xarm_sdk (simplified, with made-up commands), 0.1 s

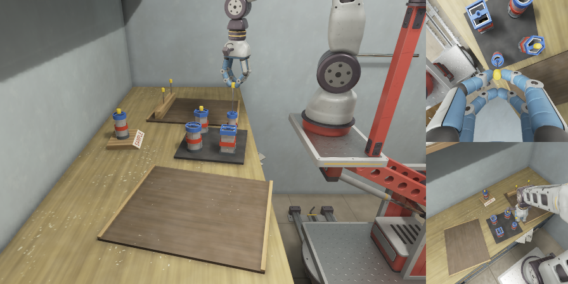R 582 -113 224, -2 0 -100, 87 -50 -2, 9, tips 19 -12 147, 18 13 147, -18 7 144, -18 -5 144. Base. Camera 672 915 531, -1 -88 -48, -100 0 1
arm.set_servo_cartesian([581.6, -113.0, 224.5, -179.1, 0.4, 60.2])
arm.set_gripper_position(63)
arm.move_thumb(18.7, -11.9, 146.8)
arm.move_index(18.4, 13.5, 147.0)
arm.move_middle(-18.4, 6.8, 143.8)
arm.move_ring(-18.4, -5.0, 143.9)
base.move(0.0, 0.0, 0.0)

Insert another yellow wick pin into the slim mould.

arm.set_servo_cartesian([581.6, -113.0, 208.5, -179.2, 0.4, 60.2])
arm.set_gripper_position(0)
arm.move_thumb(18.6, 0.0, 142.0)
arm.move_index(18.4, -4.1, 139.7)
arm.move_middle(-18.4, -1.3, 140.4)
arm.move_ring(-18.4, 3.5, 140.0)
base.move(0.0, -0.2, 0.0)
